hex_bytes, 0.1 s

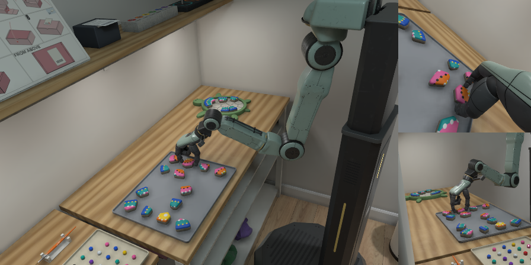R -127 866 1129, -1 100 0, -91 -1 41, 32, tips 19 21 148, 19 91 150, 8 52 90, -13 48 79. Base. Camera 893, -5 53 84, 100 9 0

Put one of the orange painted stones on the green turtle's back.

800800800800800800C577FE80D8008007E6800800800800800800800800800800
